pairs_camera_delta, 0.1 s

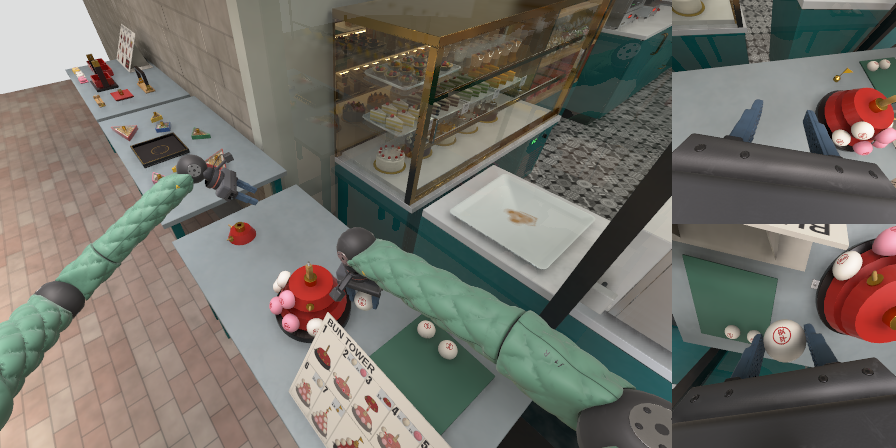R 73 197 867, 13 70 70, -89 -23 40, 54. L -281 -97 1135, 76 34 56, 23 67 -71, 56. Base. Camera 998, -1 -72 -69

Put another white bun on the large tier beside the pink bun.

R: position x=-27 y=-3 z=+8 rotation rx=+0.1 ry=-2.3 rz=-9.2 grip=-10 | L: position x=+0 y=+0 z=+0 | base forward=+0 left=+0 turn_left=+0.0
